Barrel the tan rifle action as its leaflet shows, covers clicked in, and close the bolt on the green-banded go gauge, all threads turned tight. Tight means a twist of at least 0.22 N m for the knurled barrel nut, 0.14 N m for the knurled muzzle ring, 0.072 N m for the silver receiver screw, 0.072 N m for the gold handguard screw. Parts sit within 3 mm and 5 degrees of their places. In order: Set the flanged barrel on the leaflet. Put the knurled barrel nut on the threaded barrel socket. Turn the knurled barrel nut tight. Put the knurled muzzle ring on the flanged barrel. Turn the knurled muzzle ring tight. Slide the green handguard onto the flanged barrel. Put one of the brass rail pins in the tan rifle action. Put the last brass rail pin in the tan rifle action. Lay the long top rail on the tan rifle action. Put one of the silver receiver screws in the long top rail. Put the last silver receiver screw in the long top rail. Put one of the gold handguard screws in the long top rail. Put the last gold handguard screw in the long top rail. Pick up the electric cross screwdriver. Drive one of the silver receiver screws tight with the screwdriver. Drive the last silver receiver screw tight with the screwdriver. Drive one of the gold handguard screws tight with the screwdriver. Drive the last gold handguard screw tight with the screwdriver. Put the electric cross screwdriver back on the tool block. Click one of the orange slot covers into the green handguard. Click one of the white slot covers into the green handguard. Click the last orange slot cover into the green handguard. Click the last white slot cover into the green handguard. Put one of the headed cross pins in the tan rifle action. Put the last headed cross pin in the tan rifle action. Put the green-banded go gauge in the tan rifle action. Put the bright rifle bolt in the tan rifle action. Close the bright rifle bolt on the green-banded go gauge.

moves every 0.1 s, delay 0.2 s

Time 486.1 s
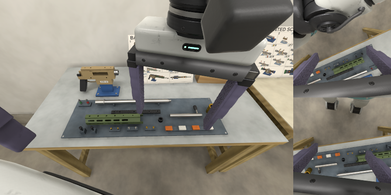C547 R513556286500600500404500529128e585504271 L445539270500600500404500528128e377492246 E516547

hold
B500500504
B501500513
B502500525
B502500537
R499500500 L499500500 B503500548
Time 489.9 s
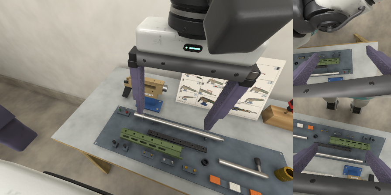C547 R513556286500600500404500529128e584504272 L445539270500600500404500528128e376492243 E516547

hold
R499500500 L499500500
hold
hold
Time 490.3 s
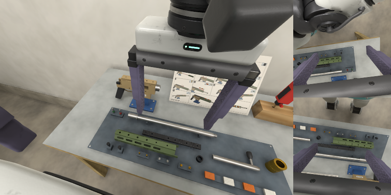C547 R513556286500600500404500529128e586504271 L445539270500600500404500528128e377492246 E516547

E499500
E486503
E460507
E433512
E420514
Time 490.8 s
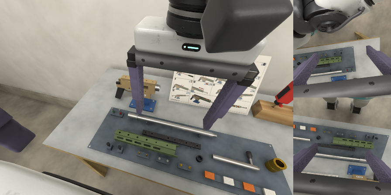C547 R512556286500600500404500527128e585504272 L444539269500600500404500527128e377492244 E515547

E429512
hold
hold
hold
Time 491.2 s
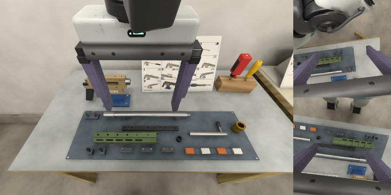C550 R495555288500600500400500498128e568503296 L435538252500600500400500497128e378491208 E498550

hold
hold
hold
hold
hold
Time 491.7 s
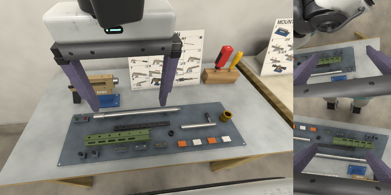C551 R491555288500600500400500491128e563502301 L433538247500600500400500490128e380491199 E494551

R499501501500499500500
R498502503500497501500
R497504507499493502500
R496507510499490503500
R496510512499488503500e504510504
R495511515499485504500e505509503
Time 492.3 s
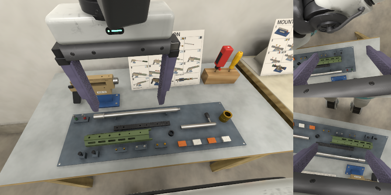C551 R490556290499600500401499485128e563504302 L433538247500600500400500490128e380491199 E494551

R494514518499483504500e506512504
R494517521500481505500e506516505
R495519522501479505500e507519506
R496521524502477505500e508519505
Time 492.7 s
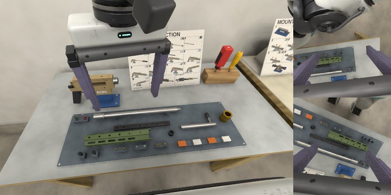C551 R488561296493600497407493463128e566509304 L433537247500600500400500490128e380491199 E494551

R497524525503476505500
R498526525503476505500
R500528526504476505500
R502529525505475505500
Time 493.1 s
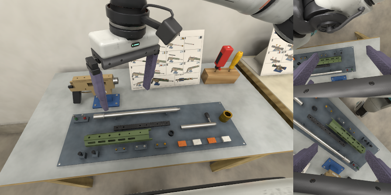C551 R486572308487599495429487430128e569521306 L433537247500600500400500490128e380491199 E494551

R504530524505475504500
R505530522506476503500e510517500
R506530520506478502500
R508529518506479502500
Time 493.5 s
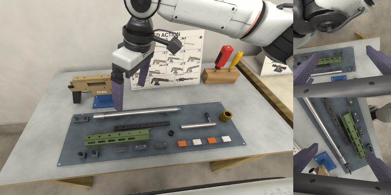C551 R487583318482598495457488410128e572529307 L433537247500600500400500490128e380491199 E494551

R508527516505481502500
R508524514504483501500
R507521511504486500500
R506517508504489500500
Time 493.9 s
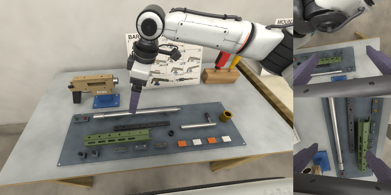C551 R490597326480598497492495400128e576537307 L433537247500600500400500490128e380491199 E494551

R505512506503491500500
R503508504502494500500
R501505502
hold
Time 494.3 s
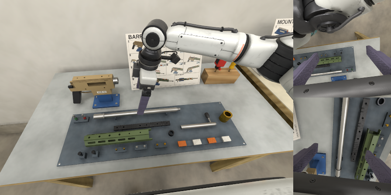C551 R493604329481598498507499400128e577540306 L433537247500600500400500490128e380491199 E494551

R500500500500500500500
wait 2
R500501500500500500460
R499504499500500500460
R498509499500500500460
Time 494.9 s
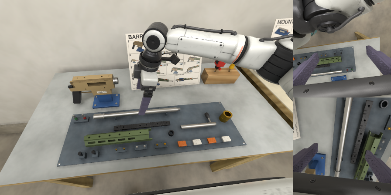C551 R493605330481598498510500400128e577541306 L433537247500600500400500490128e380491199 E494551

R498512500
R498515500500500500460
R497517499500500500467
R496518499
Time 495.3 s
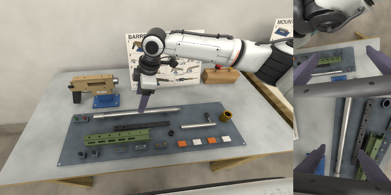C551 R492610330481598498510500400082e576543306 L433537247500600500400500490128e380491199 E494551

R496519499
R496519500
R496518500500500500500
R496518499
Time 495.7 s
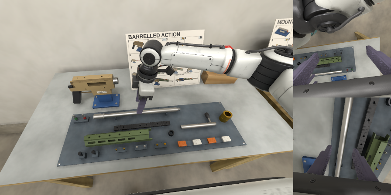C551 R491617329481598498510500400056e575546306 L433537247500600500400500490128e380491199 E494551

R496519499
R497520500
R497519500
R496517499
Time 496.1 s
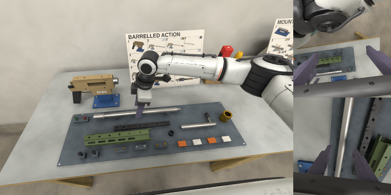C551 R489626329481598498510500400056e573551306 L433537247500600500400500490128e380491199 E494551

R497514500
R498511500
R499507500
hold
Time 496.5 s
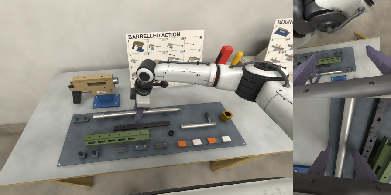C551 R487633329481598498510500400056e570556305 L433537247500600500400500490128e380491199 E494551

hold
R500500500500500500460
R500500500500500500460
R500500500500500500460
R500500500500500500460
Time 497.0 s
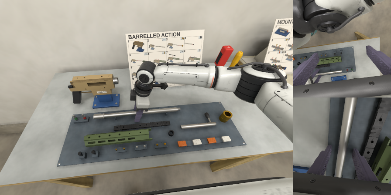C551 R487634329481598498510500400056e570556305 L433537247500600500400500490128e380491199 E494551

R500500500500500500467
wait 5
R500496500
R501491500
R503482500
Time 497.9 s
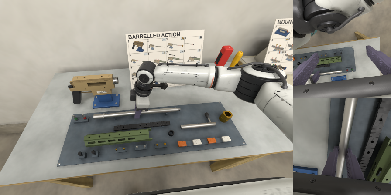C551 R487634329481598498510500400020e570556305 L433537247500600500400500490128e380491199 E494551

R507474501e508484503
R517467500500500500500
R528466500499500500500
R539470503
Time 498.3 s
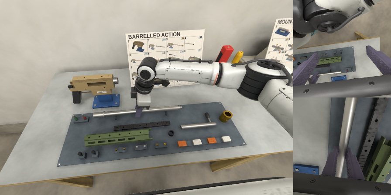C551 R490627329481598498510500400020e575551305 L433537247500600500400500490128e380491199 E494551

R546474508498500500500
R547476517
R543476527498501500500
R537478536e511486497
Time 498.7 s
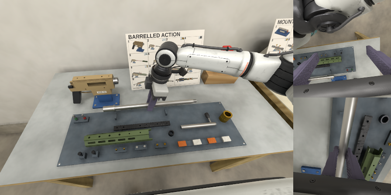C551 R508616331481598496511498401020e590546301 L433537247500600500400500490128e379491199 E494551

R529480542499501499500
R517482543499500499500
R505484539
R495488530
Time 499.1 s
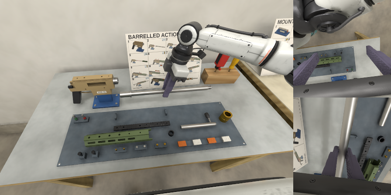C551 R523608347482598493510494401020e589541302 L433537247500600500400500490128e379491199 E494551

R490491520501501500500
R489494511
R490495505
hold
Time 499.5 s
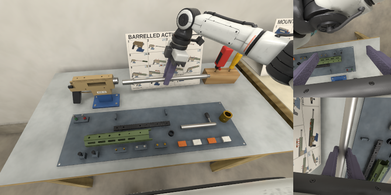C551 R522605358482598492510494401020e581540305 L433537247500600500400500490128e380491199 E494551

R498496500
hold
hold
hold
hold
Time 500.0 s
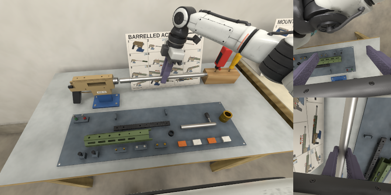C551 R519604360482598493510495401020e579540306 L433538247500600500400500490128e380491199 E494551

hold
R499496499
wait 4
R498496500
R496496499
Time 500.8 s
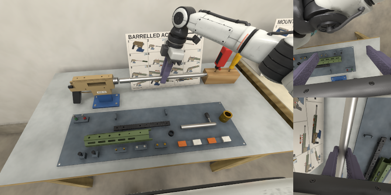C551 R519604359482598493510494401020e578540306 L433538247500600500400500490128e380491199 E494551

R494496499
R494496499500500501500
R495496499
R495497499
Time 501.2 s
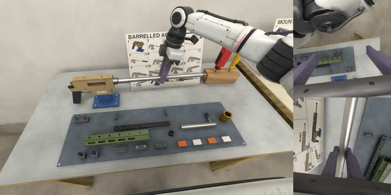C551 R517604359481598493510494401020e577540306 L433538247500600500400500490128e380491199 E494551

R493496499
R494496499
R495496499
R495496499
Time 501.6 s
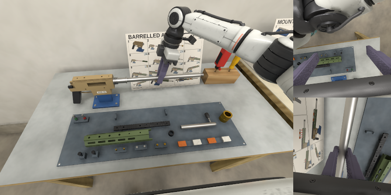C551 R514604359481598493510494401020e576540306 L433538247500600500400500490128e380491199 E494551

R494496499
R494496499
R495496499
R495497499
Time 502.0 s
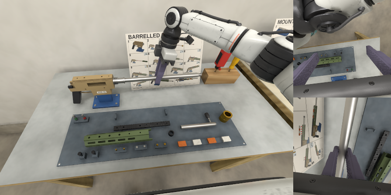C551 R512604359481598493510494401020e574540307 L433538247500600500400500490128e380491199 E494551

R494497499
R494496499e496496501
R495496499e495496502
R495496499e496499501
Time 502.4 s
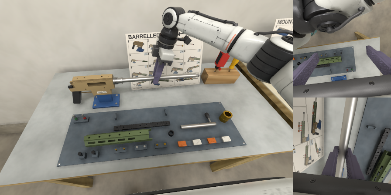C551 R509604359481598493510494401020e572540307 L433538247500600500400500490128e380491199 E494551

R494497499e496498501
R494497499
R495496499
R495496499
